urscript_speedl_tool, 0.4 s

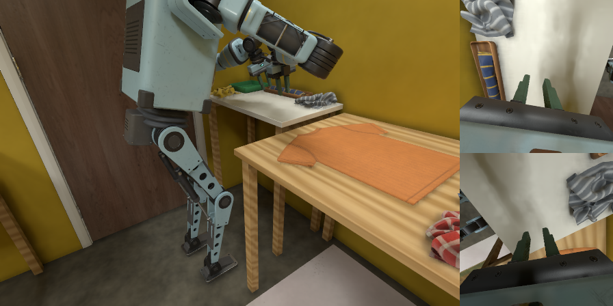R 221 236 1053, 17 98 6, 91 -18 36, 26. L 165 235 1199, 32 94 11, -89 34 -30, 28. Base. Camera 1127, -3 44 90, 100 6 0

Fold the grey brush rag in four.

speedl(in_tool([-0.048, 0.124, 0.038, 0.15, 0.05, -0.24]), a=5) # right
rq_move(201) # right
speedl(in_tool([0.000, 0.000, 0.000, 0.00, 0.00, 0.00]), a=5) # left
rq_move(191) # left
set_base([0.000, 0.000, 0.000])
